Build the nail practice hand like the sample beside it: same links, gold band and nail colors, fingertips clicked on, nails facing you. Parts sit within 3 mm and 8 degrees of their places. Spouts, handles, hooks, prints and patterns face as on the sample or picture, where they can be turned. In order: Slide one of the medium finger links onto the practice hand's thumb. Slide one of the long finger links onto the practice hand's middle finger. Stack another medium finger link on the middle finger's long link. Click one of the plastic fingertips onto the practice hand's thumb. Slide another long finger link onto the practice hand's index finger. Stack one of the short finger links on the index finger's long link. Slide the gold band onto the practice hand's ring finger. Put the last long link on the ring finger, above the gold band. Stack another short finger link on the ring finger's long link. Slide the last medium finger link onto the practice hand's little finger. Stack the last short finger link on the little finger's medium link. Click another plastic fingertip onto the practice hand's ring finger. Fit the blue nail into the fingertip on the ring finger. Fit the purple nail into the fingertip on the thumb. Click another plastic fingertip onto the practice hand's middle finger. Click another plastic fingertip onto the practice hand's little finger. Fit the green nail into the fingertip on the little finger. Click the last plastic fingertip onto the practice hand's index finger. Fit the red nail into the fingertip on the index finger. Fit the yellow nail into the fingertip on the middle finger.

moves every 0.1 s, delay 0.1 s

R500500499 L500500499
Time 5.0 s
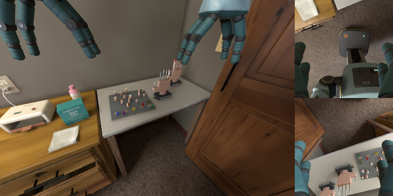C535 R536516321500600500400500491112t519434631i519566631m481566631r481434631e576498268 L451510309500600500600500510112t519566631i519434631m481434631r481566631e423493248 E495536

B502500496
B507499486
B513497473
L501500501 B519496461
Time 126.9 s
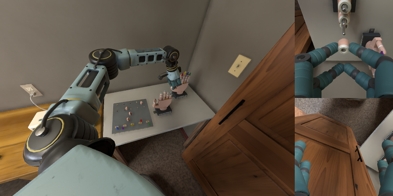C545 R588512269500600500423500563112t519434631i519566631m481566631r481434631e580495202 L541602379530595508472500596012t519514630i519486631m481494628r481506628e455546340 E539546

L499500499500500500500
hold
L500499498
L500502498
L499507499499500500500
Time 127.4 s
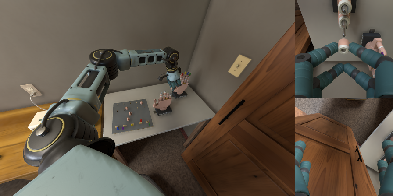C545 R588512269500600500423500563112t519434631i519566631m481566631r481434631e580495202 L541603379530595508472500596012t519514630i519486631m481494628r481506628e455546340 E539546

L499512499
L499514499
L499516499
L499519499
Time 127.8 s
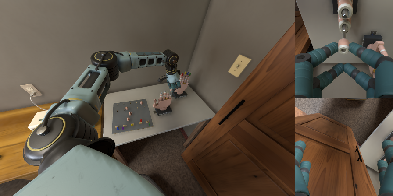C545 R588512269500600500423500563112t519434631i519566631m481566631r481434631e580495202 L541607379530595507472501596012t519514630i519486631m481494628r481506628e456548341 E539546

L499521499
L500519499
L500513499
L500507499
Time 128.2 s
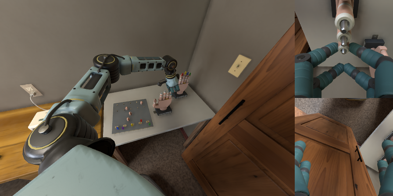C545 R588512269500600500423500563112t519434631i519566631m481566631r481434631e580495202 L541614379530595507472501596012t519514630i519486631m481494628r481506628e456550341 E539546

hold
hold
L499499499t500493497i500512495m500506497r500494497
L499498499t500498499i500504498m500502499r500498499
Lt500501500i500499500m500499500r500501500
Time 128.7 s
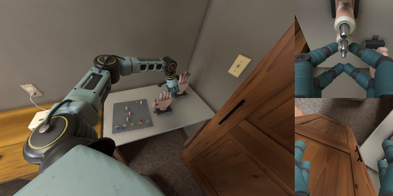C545 R588512269500600500423500563112t519434631i519566631m481566631r481434631e580495202 L541615379530595507472501596012t519514630i519485631m481494628r481506628e457551341 E539546

L500497499t500503500i500497500m500497500r500503500
L500491499t500505500i500495500m500495500r500505500
L499483499t500507500i500494500m500489501r500510501
L498473498t500504500i500496500m500489502r500510502
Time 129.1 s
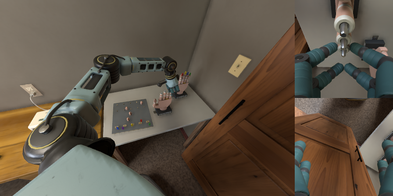C545 R588512269500600500423500563112t519434631i519566631m481566631r481434631e580495202 L541614379530595507472501596018t519517630i519483631m481492628r481509628e456551341 E539546

L495467498m500490502r500509502
L485465496500497500500t500500501r500506502e485482498
L474468494500495500500e475485498
L465475493500492500500m500498501e465488496
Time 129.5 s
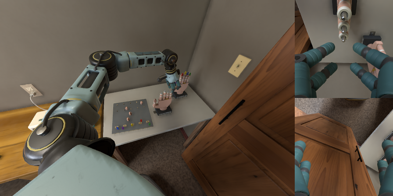C545 R588512269499600500423500563112t519434631i519566631m481566631r481434631e580495202 L539604378530595508471501596026t519521630i519479631m481481630r481519630e453547341 E539546

L461482492500491500500
L458493491500490500500
L455503491499489501500r500501500
L452512491499488501500
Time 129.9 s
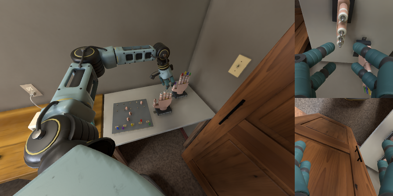C545 R588512269499600500423500563112t519434631i519566631m481566631r481434631e580495202 L527597376530595512462501592026t519521631i519479631m481479631r481521631e440543339 E539546

L450518490499488501500
L449527490500487501500
L449535490500486500500
L449542490500484500500
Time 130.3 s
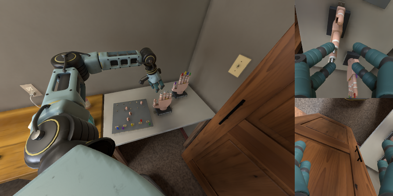C545 R588512269499600500423500563112t519434631i519566631m481566631r481434631e580495202 L510603374527595516448501586026t519521631i519479631m481479631r481521631e425547334 E539546

L449545490500484501500
L449545490500484501500
L449545490500484501500
L449545490500484501500
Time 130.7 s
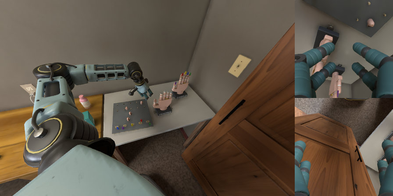C545 R588512269499600500423500563112t519434631i519566631m481566631r481434631e580495202 L492618371523595521433500574026t519521631i519479631m481479631r481521631e411553326 E539546

L450546490500485501500
L453546490500486500500
L458545491500487500500
L469538493500491500500
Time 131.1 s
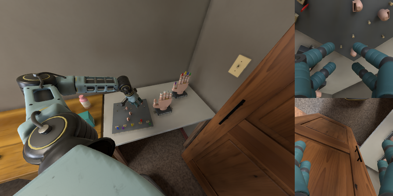C545 R588512269499600500423500563112t519434631i519566631m481566631r481434631e580495203 L475635368519595525421500561026t519521631i519479631m481479631r481521631e402557318 E539546

L481530495500495501500
L491518497
hold
hold
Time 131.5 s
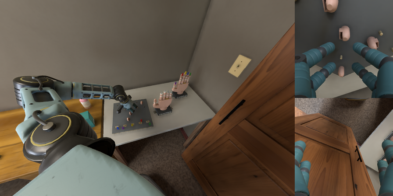C545 R588512269500600500423500563112t519434631i519566631m481566631r481434631e580495203 L466646367517595526416500554026t519521631i519479631m481479631r481521631e400558316 E539546

hold
hold
L501505499t500501500i500499500m500499500r500501500
L501512499501499499500
L501516499
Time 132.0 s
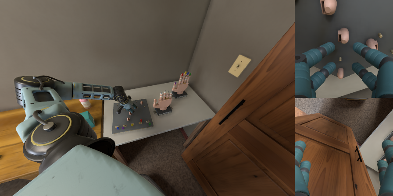C545 R588512269500600500423500563112t519434631i519566631m481566631r481434631e580495203 L466647367516595526416500554026t519521631i519479631m481479631r481522631e401558316 E539546

L500516499
L500511498500500500500
hold
hold
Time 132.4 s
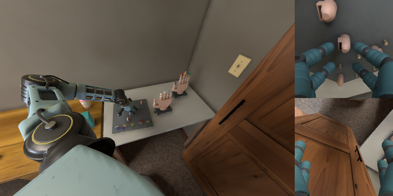C545 R588512269500600500423500563112t519434631i519566631m481566631r481434631e580495203 L466653367517595526415500553028t519522631i519478631m481478631r481522631e403558318 E539546

hold
L500500499t500494500i500505500m500505500r500495500
L501501499
Lt500494500m500505500
L500500499t500494500i500505500m500505500r500495500
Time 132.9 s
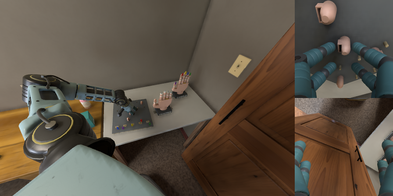C545 R588512269500600500423500563112t519434631i519566631m481566631r481434631e580495203 L466654367517595526415500553021t519518631i519481631m481481631r481519631e403558319 E539546

Lt500494500i500505500m500505500r500495500
Lt500499500i500499500m500505500
Lt500500499m500505500r500495500
Li500500499m500505500r500495500
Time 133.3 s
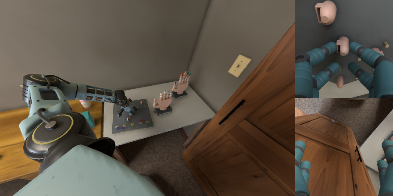C545 R588512269500600500423500563112t519434631i519566631m481566631r481434631e580495203 L466654367517595526415500553016t519514632i519482632m481486631r481514631e403558319 E539546

Lm500505500r500495500
Li500501500m500505500r500495500
Lm500505500r500495500
Lm500505500r500495500
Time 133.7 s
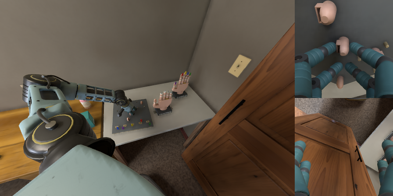C545 R588512269500600500423500563112t519434631i519566631m481566631r481434631e580495203 L466654367517595526415500553017t519515631i519481631m481491631r481509631e403558319 E539546

Lt500495498i500508497m500507496r500494497
Lt500486494i500522491m500520488r500481489
L500493499t500478488i500534481m500531477r500470478
L502486499t500477487i500535479m500532475r500468476
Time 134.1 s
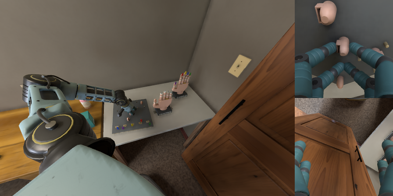C545 R588512269500600500423500563112t519434631i519566631m481566631r481434631e580495203 L466654367517595526415500553014t519514630i519483631m481495631r481506631e403558319 E539546

L507474500500502500500t500477488m500532476
L515465501500504500500t500478489
L526457503500508500500i500535479
L537454505500512500500
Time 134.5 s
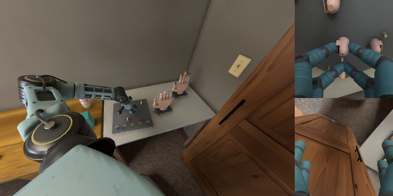C545 R588512269500600500423500563112t519434631i519566631m481566631r481434631e580495203 L468646367517595526416500555012t519512629i519484630m481496630r481505630e402557317 E539546

L544452506500515500500
L547452507500516500500
L548453506500516500500
L548453506500516500500
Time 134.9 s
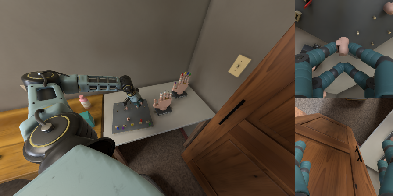C545 R588512269500600500423500563112t519434631i519566631m481566631r481434631e580495203 L482630369521595523426500567012t519512630i519484630m481496630r481505630e406556322 E539546

Re500499501 L548453506500516500500e531486524
L548453506500516500500
L547454506501515500500
L546456505501515499500
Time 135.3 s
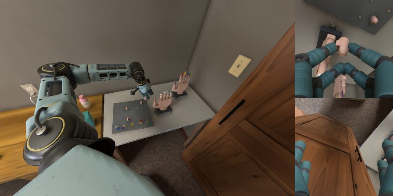C545 R588512269500600500423500563112t519434631i519566631m481566631r481434631e580495202 L499614372525595518441500580012t519512630i519484630m481496630r481505630e416552330 E539546

L544462505500514499500
L544467505500513499500
L549471506500514500500
L553476507501514500500
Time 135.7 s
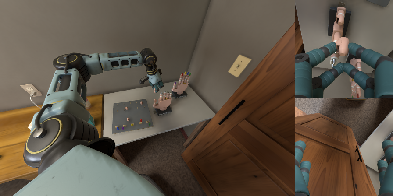C545 R588512269500600500423500563112t519434631i519566631m481566631r481434631e580495202 L515601374528595513455501589012t519512630i519484630m481496630r481505630e429547336 E539546

L549486506501512500500
L541497505501509499500
L527507503
L515513502501502499500
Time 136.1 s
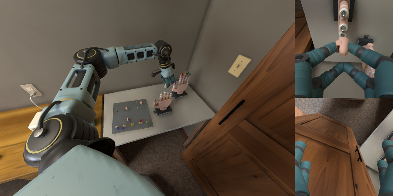C545 R588512269500600500423500563112t519434631i519566631m481566631r481434631e579495202 L532595376529595509469500595012t519512630i519484630m481496630r481505630e445545340 E539546

L505512501
hold
L500502499500500500500
hold
